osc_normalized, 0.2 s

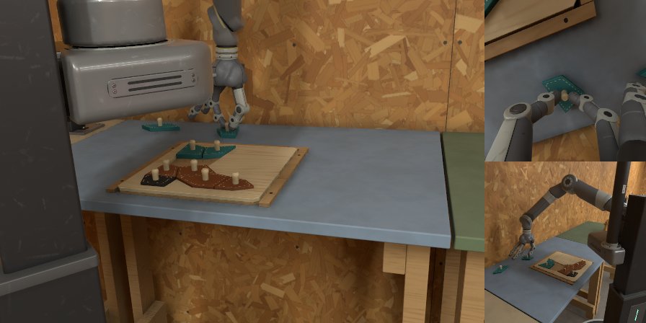R 503 494 38, -2 6 -100, -28 96 6, 10, tips 0 -19 175, 30 113 166, 0 15 177, -30 118 163. Base. Camera -173 -687 366, 49 81 -31, 85 -53 -5

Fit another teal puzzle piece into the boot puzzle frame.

[-0.007, -0.005, 0.047, -0.001, 0.000, -0.007, 1.00, 0.000, 0.000, 0.000, 0.000, -0.021, 0.017, 0.000, -0.007, -0.002, 0.000, -0.038, 0.026, 0.000, 0.000, 0.000]
